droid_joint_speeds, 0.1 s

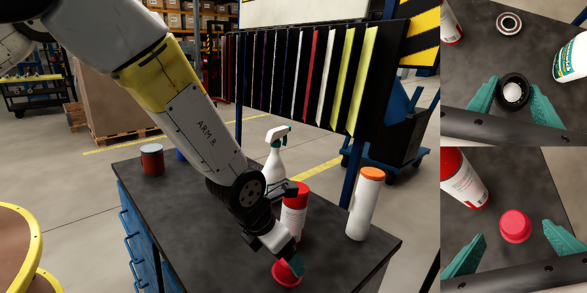R joints 13 44 -2 102 -18 2 5, 723 -290 85, 50 -2 -87, -5 -100 0, 94. L joints -15 51 -13 81 -11 21 19, 822 90 151, 50 2 -87, 4 -100 0, 50. Camera 389 -540 514, 52 76 -39, 82 -57 -1

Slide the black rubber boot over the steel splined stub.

[0.00, 0.00, 0.00, 0.00, 0.00, 0.00, 0.00, 0.15, 0.05, 0.10, 0.04, -0.01, 0.02, -0.09, -0.01, 0.58]
